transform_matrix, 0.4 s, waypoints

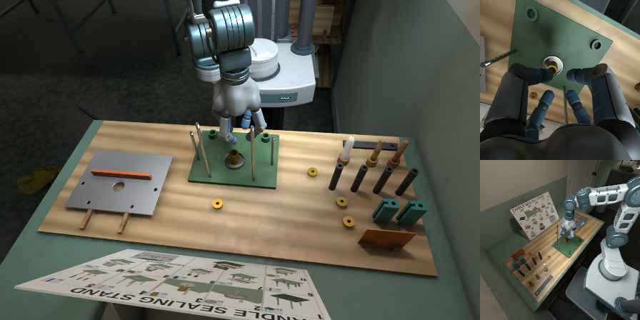R 437 -34 992, 0 0 -100, 44 90 0, 38, tips 0 -29 157, 28 0 157, 0 29 158, -29 0 157. Base. Camera 927 31 1500, -61 -9 -78, -7 100 -6
matrix: -0.897 0.441 0.004 0.437 0.441 0.897 -0.004 -0.034 -0.006 -0.002 -1.000 0.992; gripper: 0.038; thumb: 0.000 -0.029 0.157; index: 0.028 0.000 0.157; middle: 0.000 0.029 0.158; ring: -0.029 0.000 0.157
base: 0.000 0.000 0.000

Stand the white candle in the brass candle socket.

matrix: -0.924 0.383 -0.001 0.401 0.383 0.924 -0.009 0.103 -0.002 -0.008 -1.000 1.033
